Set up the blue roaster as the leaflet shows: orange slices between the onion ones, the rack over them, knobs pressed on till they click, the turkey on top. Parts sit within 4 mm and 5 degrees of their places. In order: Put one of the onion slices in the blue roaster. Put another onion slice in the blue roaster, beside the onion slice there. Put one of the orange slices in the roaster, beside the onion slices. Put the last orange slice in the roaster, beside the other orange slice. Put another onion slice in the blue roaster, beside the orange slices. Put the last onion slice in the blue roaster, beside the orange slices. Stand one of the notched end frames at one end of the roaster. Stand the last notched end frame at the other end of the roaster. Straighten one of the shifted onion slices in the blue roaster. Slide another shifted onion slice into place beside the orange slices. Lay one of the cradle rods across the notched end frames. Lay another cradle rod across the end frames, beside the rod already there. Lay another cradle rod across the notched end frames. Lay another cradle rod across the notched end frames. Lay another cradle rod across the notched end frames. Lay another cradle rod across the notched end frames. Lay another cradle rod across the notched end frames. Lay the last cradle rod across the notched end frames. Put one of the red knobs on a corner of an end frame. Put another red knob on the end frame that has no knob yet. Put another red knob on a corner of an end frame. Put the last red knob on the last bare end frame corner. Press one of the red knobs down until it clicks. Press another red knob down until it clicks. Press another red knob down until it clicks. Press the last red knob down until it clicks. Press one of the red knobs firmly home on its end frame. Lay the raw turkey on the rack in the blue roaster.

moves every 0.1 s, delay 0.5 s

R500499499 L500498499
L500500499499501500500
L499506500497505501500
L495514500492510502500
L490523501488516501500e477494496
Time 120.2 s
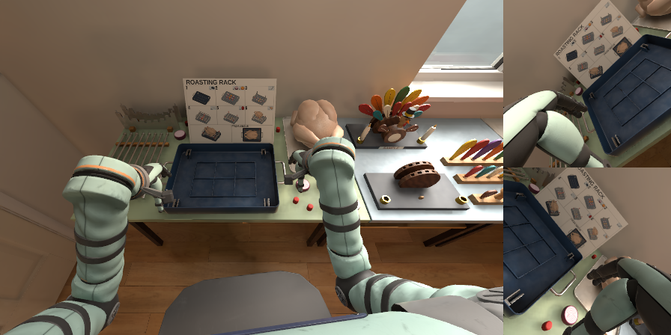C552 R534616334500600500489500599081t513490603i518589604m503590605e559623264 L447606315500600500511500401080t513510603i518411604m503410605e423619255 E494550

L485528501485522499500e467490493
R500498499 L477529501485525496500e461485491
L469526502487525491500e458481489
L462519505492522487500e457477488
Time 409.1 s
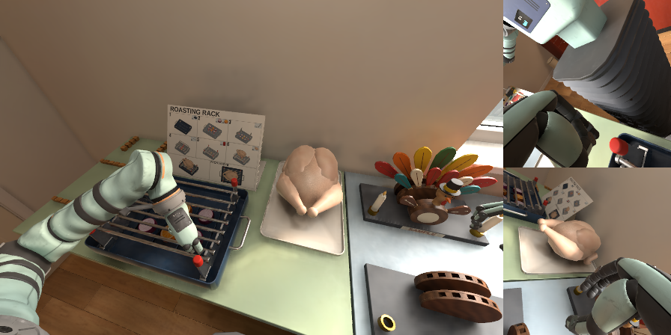C543 R616594298480598501459491591036t512515604i518564605m503564605e632572208 L464610301500600500430500572000t518463567i514460605m505463563e391591286 E516537

Lt501516518i501489501m499493512
Lt501524519i501488500m499491512
Lt501525516i500487500m500489511
Lt500522511i500484500m500488510
Lt499518508i500483499m500486509
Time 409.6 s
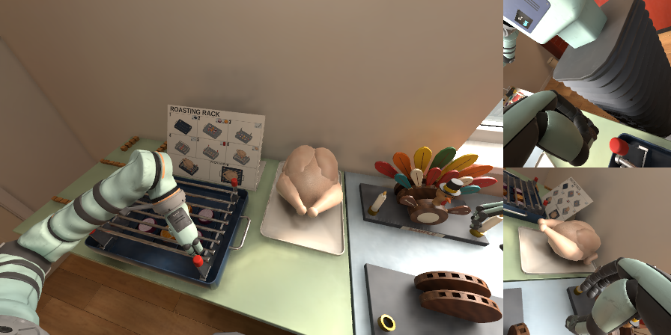C543 R616594298480598501459491591036t512515604i518564605m503564605e632572208 L464610301500600500430500572000t520457572i515455606m505465566e391591286 E516537

Lt499513505i501486498m500485508
Lt499510504m500488506
Lt500508503m500491505
Lm500494505
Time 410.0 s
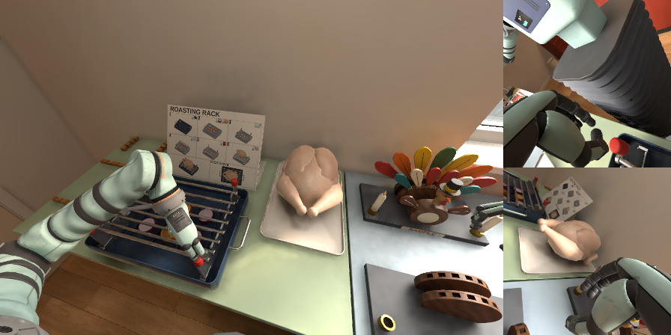C543 R616594298480598501459491591036t512515604i518564605m503564605e632572208 L464610301500600500430500572015t522474594i517438607m504454583e391591286 E516537

Rt508490501i500507500m500507500 Li500499500m500495504
Rt509487500i500516500m500517500 Lm500494504
Lm500494504
Ri500509500m500510500 Lm500494503
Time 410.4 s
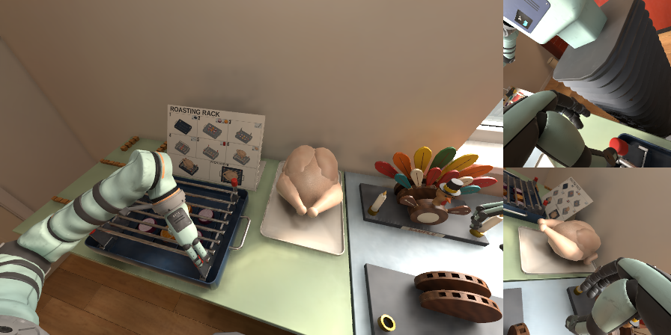C543 R616594298480598501459491591036t512515604i518564605m503564605e632572208 L464610301500600500430500572051t521493603i518421606m504436595e391591286 E516537

Lm500494503
Lm500495502
hold
hold
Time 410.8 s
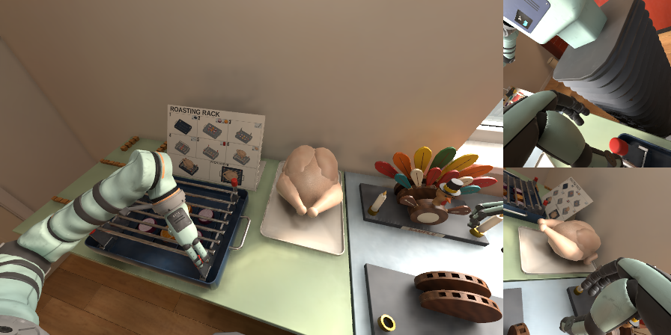C543 R616594298480598501459491591051t518508605i518571606m503571605e632572208 L464610301500600500430500572061t521498605i518419605m504429600e391591286 E516537

hold
hold
R495500507500502500500 L503497504500496500500
R490504516499504500500 L507495511499492500500
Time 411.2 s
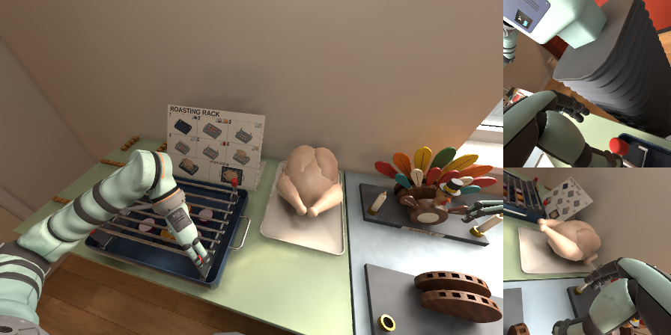C543 R616594298480598501459491591065t521503604i518580606m503581605e632572208 L464610301500600500430500572066t521498605i518419605m504420605e391591286 E516537

R485512527499507500500 L511497518498488499500
R481520536499510500500 L514501524498484499500e514511507
R479524539499510500500 L516503526498482499500
R478524540499510500500 L517503526498481499500
R477523540499511500500 L517502526499481499500
R477523539500511500500e481522537 L516502526499481499500
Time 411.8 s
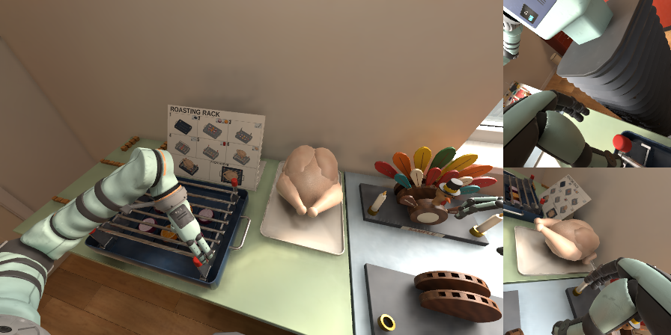C543 R615595301480598501461492592066t521502604i518580606m503581605e632572211 L465609303500600500427500569066t521498605i518419605m504420605e392591287 E516537

R477524540500511500500e478523537 L516502526499481500500
R477524540499511500500 L516503526499482500500
R478524540499511500500 L517503526498482499500e519510506
R478524540500511500500 L517502526498481499500e520509506
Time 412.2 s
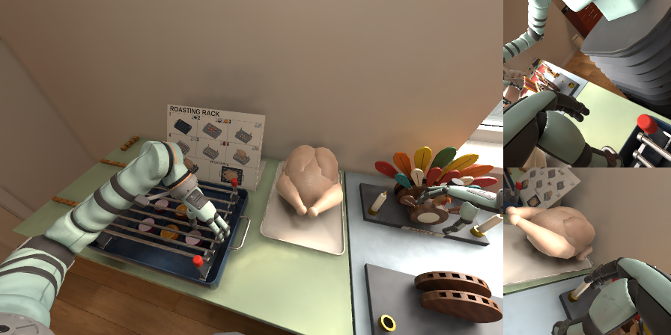C543 R606606319480598500476495597066t521502604i518580606m503581605e629579225 L473610314501600495411503546066t521498605i518419605m504420605e398594290 E516537

R477525539500511500500 L516502526499481499500e519507506
R478525538499511499500 L516502526499481499500e518506507
R481529534499510499500 L517502526499481499500e519505507
R484534528500508500500 L517502526499481499500e520504507
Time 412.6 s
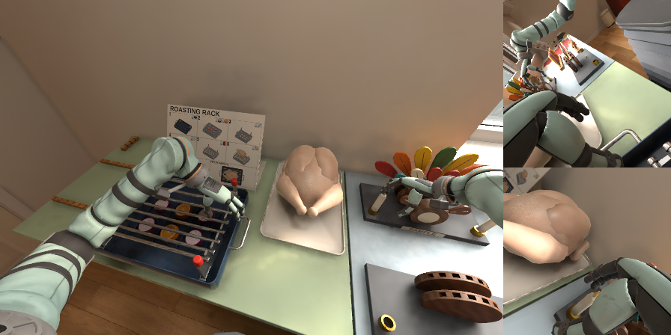C543 R596617337479598501492497600066t521502604i518580606m503581605e620587242 L480612326503600493402504520066t521498605i518419605m504420605e405597294 E516537

R491531516 L517502526499481500500e520503507
R496525504501502499500 L517502525499481500500
R500514499 L518502525499481499500
R500503498 L518502525499481499500
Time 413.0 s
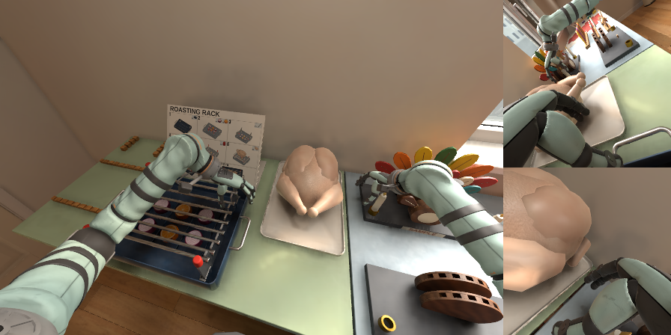C543 R587628355479598502508500600066t521502604i518580606m503581605e607592258 L488613338506599490401505491066t521498605i518419605m504420605e413600297 E516537

L517502525499481500500
L516502526499481500500
L517502526499481499500
L517502526499481499500
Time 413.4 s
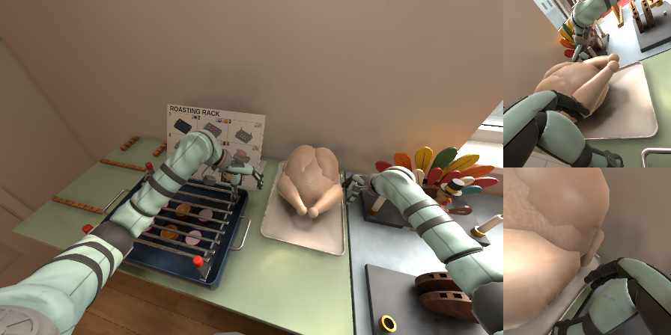C543 R583642363479598503515501599066t521502604i518580606m503581605e597594265 L495615350509599489407505463066t521498605i518419605m504420605e422601300 E516537

L517503526499481500500
L517506525499482500500
L516516525499482500500
L515527523499483500500
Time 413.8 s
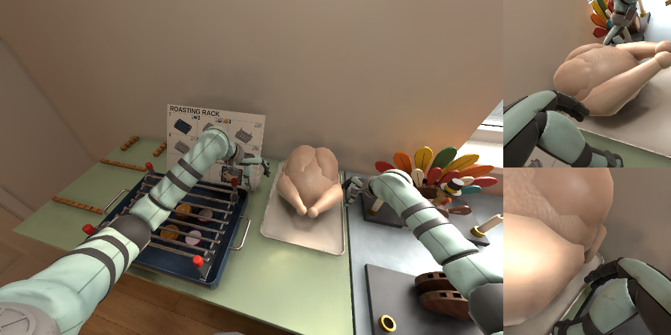C543 R583643363480598503516500599066t521502604i518580606m503581605e596595265 L503617362513599489421503438066t521498605i518419605m504420605e431600304 E516537

L511538516500487499500
L507545510501491500500
L503539504
L500528500501499500500
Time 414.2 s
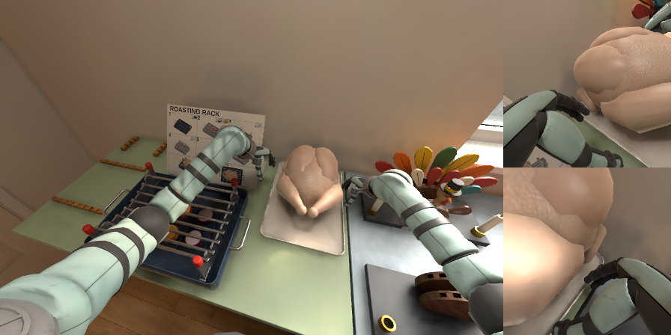C543 R583643363480598503516500599066t521502604i518580606m503581605e596595265 L511619374517598490441501419066t521498605i518419605m504419605e441597308 E516537

L499514498
L499503498
hold
hold
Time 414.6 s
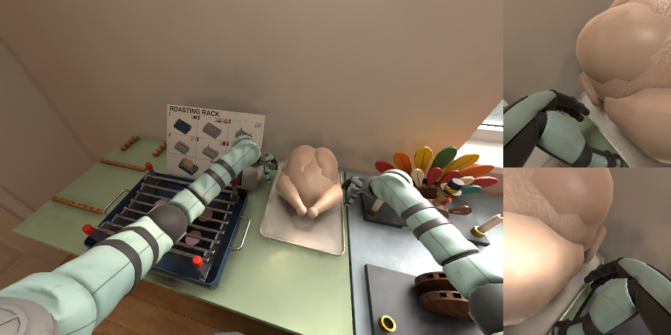C543 R582643363480598503516500599066t521502604i518580606m503581605e596595265 L516635382519598491458500409066t521498605i518419605m504419605e451597307 E516537

hold
hold
hold
L500497498
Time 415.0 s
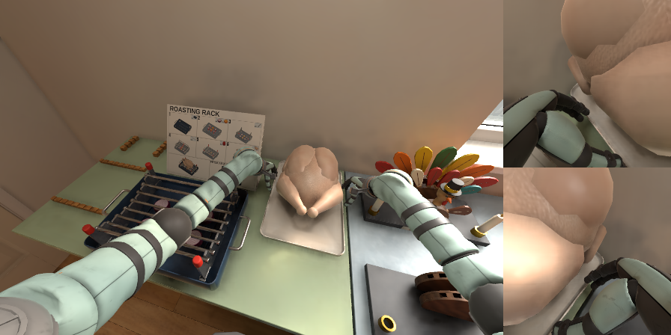C543 R583643363480598503516500599066t521502604i518580606m503581605e596595265 L516643383519598492459500409066t521498605i518419605m504419605e453598306 E516537

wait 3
R494501501501500506500 L505502497497500494500
R488505503502500513500 L512505495495500488500
R485507503503500516500 L515506495494500485500
R483507503503500517500 L515507494493500484500
R486504503503500514500 L513504495494499487500
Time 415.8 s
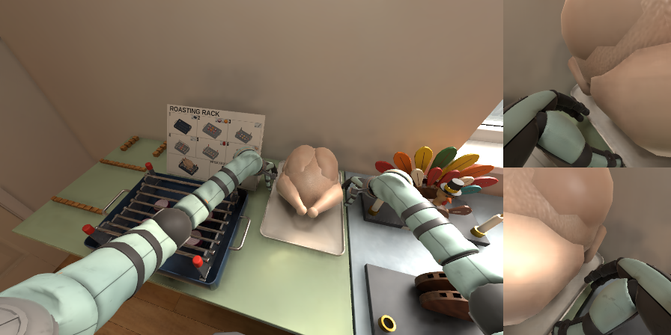C543 R583643363480598503516500599066t521502604i518580606m503581605e596595265 L516643383519598492459500409066t521498605i518419605m504419605e453598306 E516537

R489501502502500510500 L509502496496499491500
R491500501501500508500 L507500495497500492500
R492500500501500507500i500501499 L507499495497500493500
R492498500501500506500i500501499 L507497496498500494500
